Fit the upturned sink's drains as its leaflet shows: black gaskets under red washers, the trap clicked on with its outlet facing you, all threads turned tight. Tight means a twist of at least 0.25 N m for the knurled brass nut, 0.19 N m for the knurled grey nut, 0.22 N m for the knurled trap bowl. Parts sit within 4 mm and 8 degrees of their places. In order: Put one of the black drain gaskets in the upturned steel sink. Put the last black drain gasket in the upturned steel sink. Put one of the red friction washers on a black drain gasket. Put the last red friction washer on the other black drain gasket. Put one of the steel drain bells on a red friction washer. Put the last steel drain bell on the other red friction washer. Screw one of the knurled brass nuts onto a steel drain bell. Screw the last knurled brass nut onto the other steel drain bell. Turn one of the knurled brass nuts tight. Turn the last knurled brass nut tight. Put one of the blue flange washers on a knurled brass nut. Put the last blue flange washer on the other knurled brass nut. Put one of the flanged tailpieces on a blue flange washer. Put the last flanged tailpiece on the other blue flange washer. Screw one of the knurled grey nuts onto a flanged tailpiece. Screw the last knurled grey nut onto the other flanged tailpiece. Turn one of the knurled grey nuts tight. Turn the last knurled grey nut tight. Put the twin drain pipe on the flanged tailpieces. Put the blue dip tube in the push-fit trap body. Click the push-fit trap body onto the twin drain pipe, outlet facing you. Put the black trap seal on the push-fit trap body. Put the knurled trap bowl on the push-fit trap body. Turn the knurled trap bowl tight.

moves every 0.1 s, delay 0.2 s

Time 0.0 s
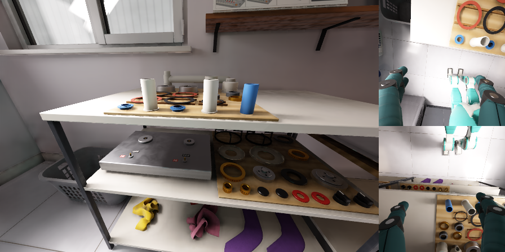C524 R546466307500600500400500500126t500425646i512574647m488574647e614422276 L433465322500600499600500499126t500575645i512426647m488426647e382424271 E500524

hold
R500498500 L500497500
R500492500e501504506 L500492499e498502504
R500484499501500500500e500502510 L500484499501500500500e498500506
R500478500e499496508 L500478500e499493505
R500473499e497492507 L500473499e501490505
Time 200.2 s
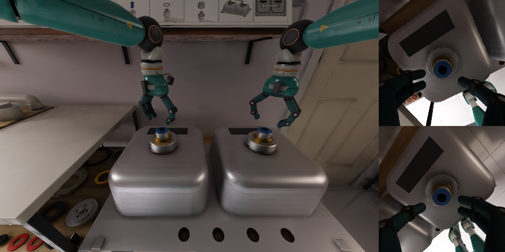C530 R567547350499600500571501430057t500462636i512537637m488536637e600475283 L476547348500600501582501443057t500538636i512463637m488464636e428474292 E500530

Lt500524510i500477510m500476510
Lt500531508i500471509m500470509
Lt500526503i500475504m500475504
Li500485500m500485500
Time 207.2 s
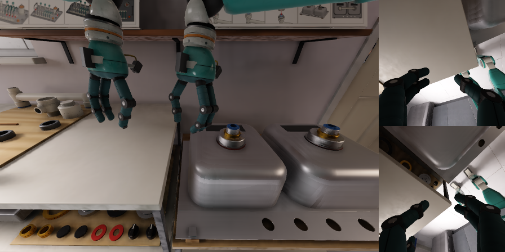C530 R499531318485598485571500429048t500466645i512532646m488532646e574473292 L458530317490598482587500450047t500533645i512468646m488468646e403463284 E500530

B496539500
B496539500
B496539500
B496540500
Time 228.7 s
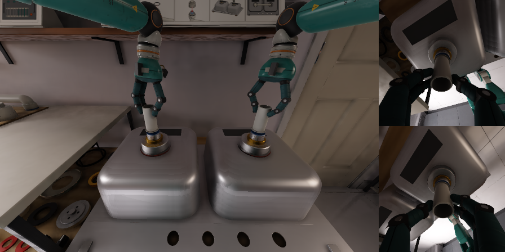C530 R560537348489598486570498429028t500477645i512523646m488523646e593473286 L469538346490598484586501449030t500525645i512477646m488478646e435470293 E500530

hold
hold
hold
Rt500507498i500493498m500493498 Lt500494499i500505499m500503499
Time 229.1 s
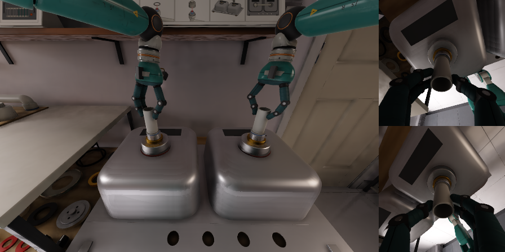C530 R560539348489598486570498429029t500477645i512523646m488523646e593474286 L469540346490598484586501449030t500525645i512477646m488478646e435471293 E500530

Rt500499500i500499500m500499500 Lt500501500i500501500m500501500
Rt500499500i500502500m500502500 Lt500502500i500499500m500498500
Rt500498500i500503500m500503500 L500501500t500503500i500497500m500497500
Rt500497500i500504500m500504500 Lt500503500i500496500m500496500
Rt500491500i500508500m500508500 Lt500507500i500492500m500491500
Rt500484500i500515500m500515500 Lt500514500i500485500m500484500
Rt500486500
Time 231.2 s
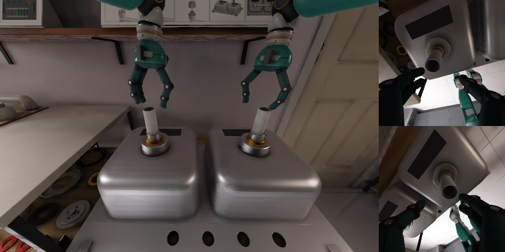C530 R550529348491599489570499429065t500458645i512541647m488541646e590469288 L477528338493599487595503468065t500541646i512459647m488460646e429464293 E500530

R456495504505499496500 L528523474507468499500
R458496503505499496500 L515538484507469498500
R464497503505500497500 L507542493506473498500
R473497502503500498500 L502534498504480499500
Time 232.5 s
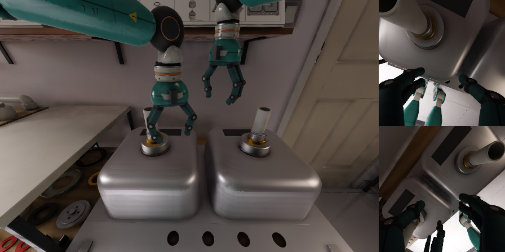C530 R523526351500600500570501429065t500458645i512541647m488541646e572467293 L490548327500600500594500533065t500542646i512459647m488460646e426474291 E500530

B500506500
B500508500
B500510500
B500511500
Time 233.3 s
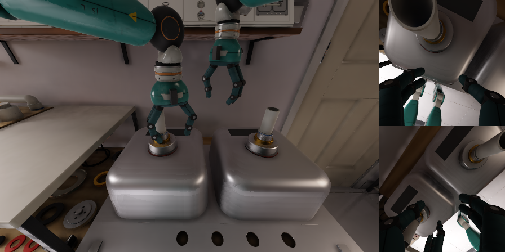C530 R523526351500600500570501429065t500458645i512541647m488541646e572467293 L490548327500600500594500533065t500542646i512459647m488460646e426474291 E500530

B501519500
L500500500 B500520500
B500521500
B500523500
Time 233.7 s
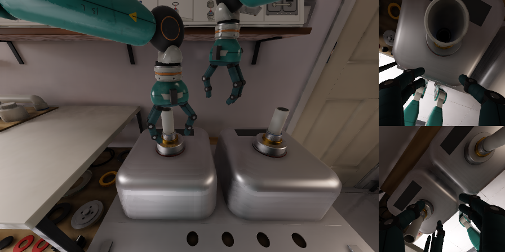C530 R523526351500600500570500429065t500458645i512541647m488541646e572467293 L490548327500600499594500533065t500542646i512459647m488460646e426474291 E500530

B500524500
B500525500
B500527500
B501528500
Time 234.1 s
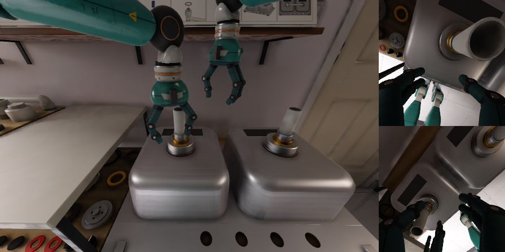C530 R523526351500600500570501429065t500458645i512541647m488541646e573467293 L490548327500600500594500533065t500542646i512459647m488460646e427474291 E500530

B501529500
B500530500
B500531500
B500532500
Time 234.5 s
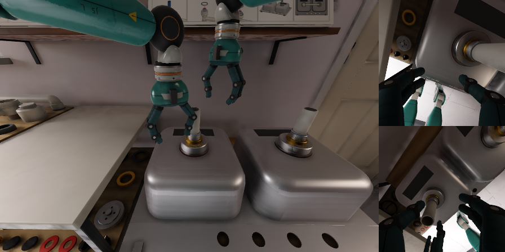C530 R523526351500600500570500429065t500458645i512541647m488541646e572466293 L490548327500600499594500533065t500542646i512459647m488460646e426474291 E500530

B500533500
B501534500
B501535500
B500536500
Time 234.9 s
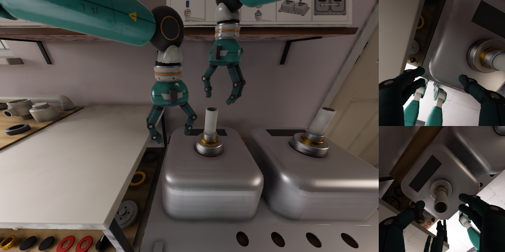C530 R523526351500600500570501429065t500458645i512541647m488541646e572467293 L490548327500600500594500533065t500542646i512459647m488460646e426474292 E500530

B500537500
B500537500
B500538500
B501539500
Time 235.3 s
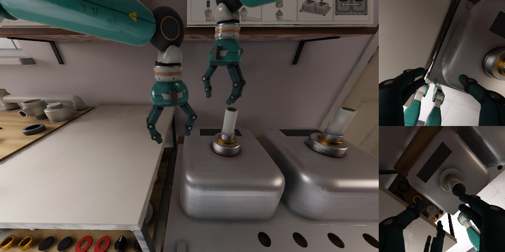C530 R523526351500600500570501429065t500458645i512541647m488541646e574467293 L490548327500600500594500533065t500542646i512459647m488460646e428474292 E500530

B501539500
B500539500
B500540500
B501540500
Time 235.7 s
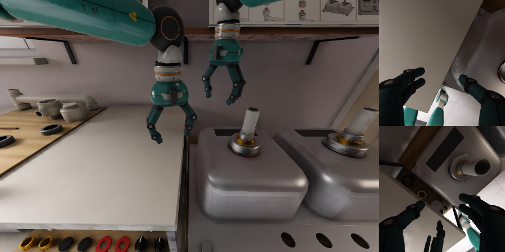C530 R523526351500600500570500429065t500458645i512541647m488541646e574466293 L490548327500600499594500533065t500542646i512459647m488460646e428474291 E500530

B501540500
B500541500
R500500500 B500541500
B500541500
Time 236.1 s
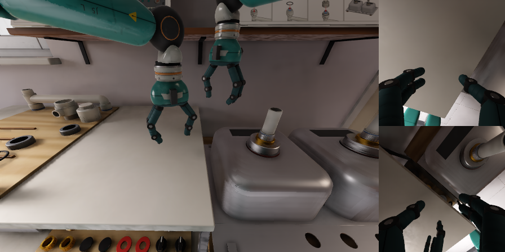C530 R523526351500600500570500429065t500458645i512541647m488541646e572466293 L490548327500600499594500533065t500542646i512459647m488460646e426474291 E500530

B500541500
B501541500
B501540500
B500540500
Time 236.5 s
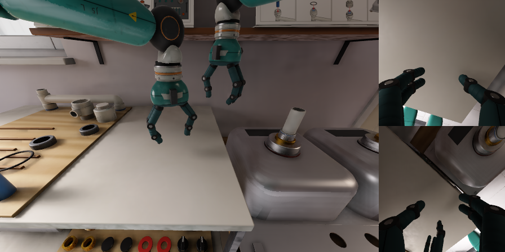C530 R523526351500600500570501429065t500458645i512541647m488541646e572466293 L490548327500600500594500533065t500542646i512459647m488460646e426474292 E500530

B500540500
B501540500
B501540501
B500539501
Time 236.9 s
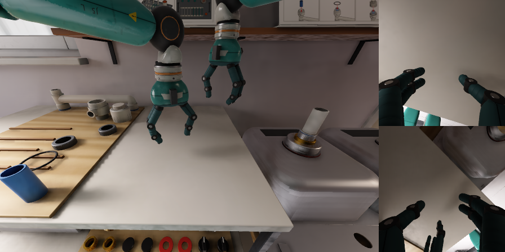C530 R523526351500600501570501429065t500458645i512541647m488541646e572467293 L490548327500600500594500533065t500542646i512459647m488460646e426474292 E500530

B500539500
B500538499
B500538500
B501537500
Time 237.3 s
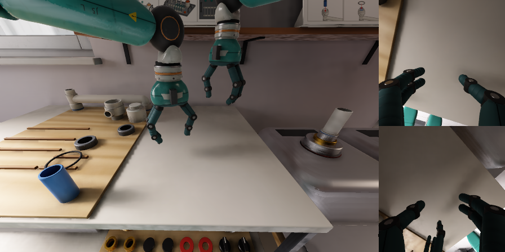C530 R523526351500600500570501429065t500458645i512541647m488541646e574467293 L490548327500600500594500533065t500542646i512459647m488460646e428474291 E500530

B501536500
B500535500
B500534500
B500534500
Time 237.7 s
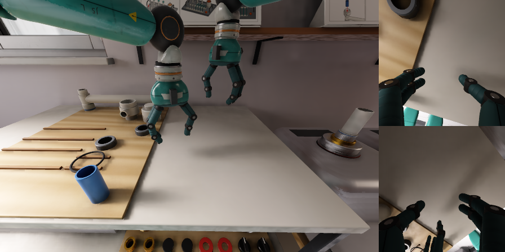C530 R523526351500600500570500429065t500458645i512541647m488541646e574466293 L490548327500600499594500533065t500542646i512459647m488460646e428474291 E500530

B501533500
B501532500
B500530500
B500529500
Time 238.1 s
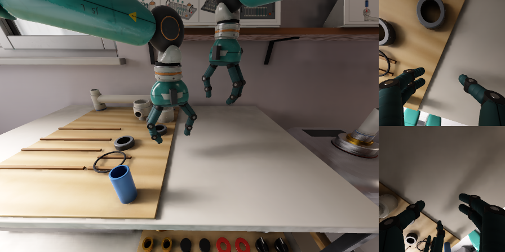C530 R523526351500600500570500429065t500458645i512541647m488541646e572466293 L490548327500600500594500533065t500542646i512459647m488460646e426474291 E500530

B500528500
B500527500
B500526500
B501525500
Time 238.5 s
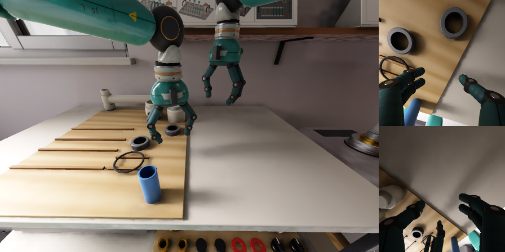C530 R523526351500600500570500429065t500458645i512541647m488541646e572466293 L490548327500600500594500533065t500542646i512459647m488460646e426474291 E500530

B501524500
B500522500
B500521500
B500519500
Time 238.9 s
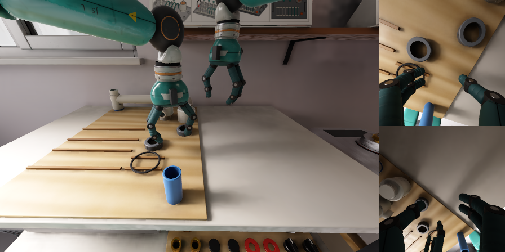C530 R523526351500600500570500429065t500458645i512541647m488541646e572466293 L490548327500600499594500533065t500542646i512459647m488460646e426474291 E500530

B500518500
B500516500
B500515500
B500513500
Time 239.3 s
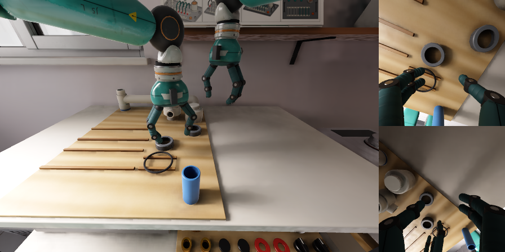C530 R523526351500600500570500429065t500458645i512541647m488541646e573466293 L490548327500600500594500533065t500542646i512459647m488460646e427474291 E500530

B500512500
B500510500
B500509500
B500507500
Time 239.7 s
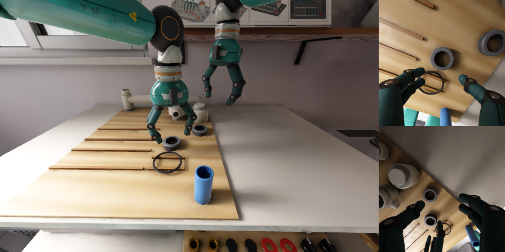C530 R523526351500600500570500429065t500458645i512541647m488541646e572466293 L490548327500600500594500533065t500542646i512459647m488460646e426474291 E500530

B500505500
B500504500
hold
hold
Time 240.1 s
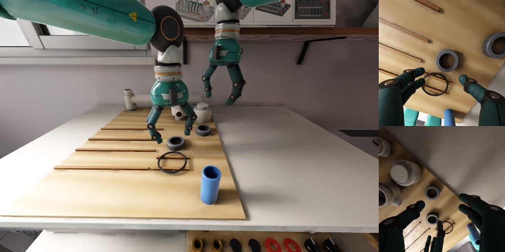C530 R523526351500600500570500429065t500458645i512541647m488541646e572466293 L490548327500600500594500533065t500542646i512459647m488460646e426474291 E500530

hold
R501513502 L501501504
R502527504 L501503508
R502540505 L502505511
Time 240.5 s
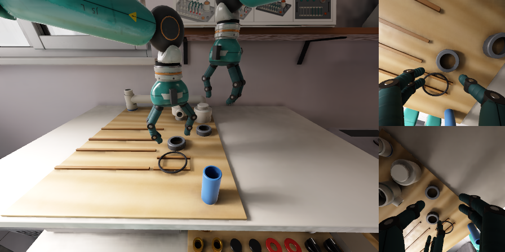C530 R523526351500600501570501429065t500458645i512541647m488541646e572467293 L490548327500600500594500533065t500542646i512459647m488460646e426474291 E500530

R502543507 L502504513
R503538506 L502503511
R502527504 L502502507
R501513502 L501501504
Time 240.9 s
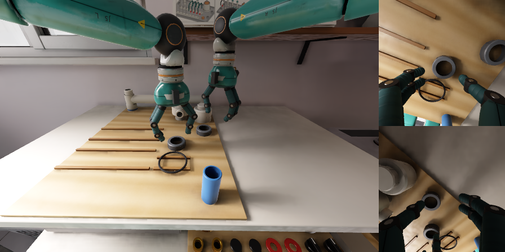C530 R524543353500600500570500429065t500458645i512541647m488541646e568474293 L491549332500600499594500533065t500542646i512459647m488460646e429475292 E500530

R500504500500500500500
hold
hold
hold
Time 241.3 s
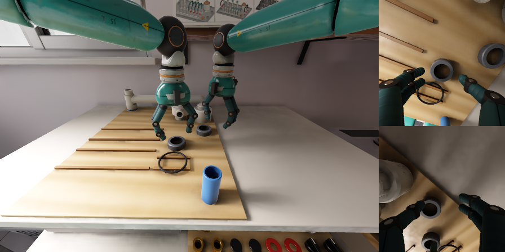C530 R525549354500600500570500429065t500458645i512541647m488541646e566478292 L491550333500600500594500533065t500542646i512459647m488460646e431475292 E500530

L500506499
L500512499501500501500
L500515499
L500514500
L500513500
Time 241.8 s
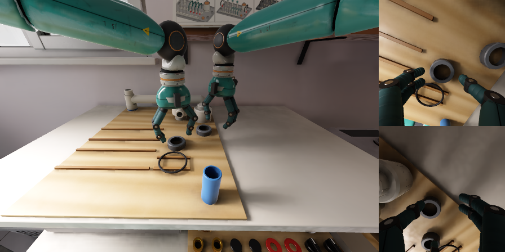C530 R525549354500600500570500429065t500458645i512541647m488541646e566478292 L491552333500600500594500533065t500542646i512459647m488460646e431477292 E500530

L500511500
L500506500
hold
hold
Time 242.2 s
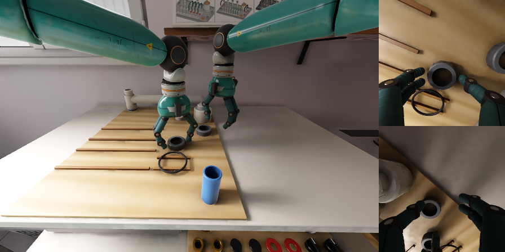C530 R525549354500600500570500429065t500458645i512541647m488541646e566478292 L491558333499600500594500533065t500542646i512459647m488460646e432480292 E500530

Lt500496500i500504500m500504500
Lt500495500i500505500m500505500
Lt500495500i500505500
Lt500495500i500505500m500505500
Lt500495500i500505500m500505500
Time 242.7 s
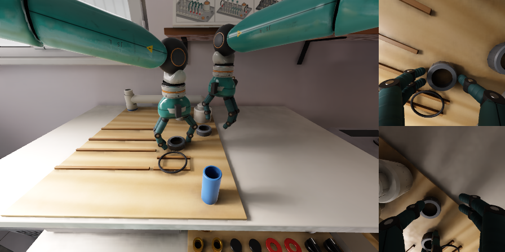C530 R525549354500600500570500429065t500458645i512541647m488541646e566478292 L491558333499600500594500533058t500538646i512463647m488463646e432480292 E500530

Lt500495500i500505500
Lt500501500i500499500m500505500
Lt500496499i500503499m500502500
Lt500489498i500508499m500506499
Lt500482496i500512498m500510498
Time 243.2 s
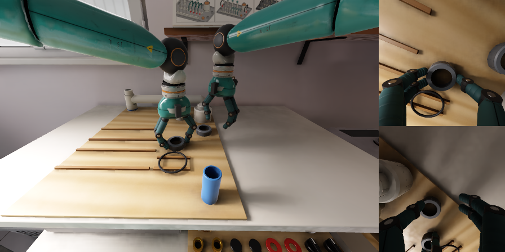C530 R525549354500600500570500429065t500458645i512541647m488541646e566478292 L491558333499600500594500533052t500535646i512465647m488467646e432480292 E500530

Lt500482496i500513498m500512498
Lt500482495i500514497m500513497
Li500515497
hold
Lt500483496
R498500500 L500498500
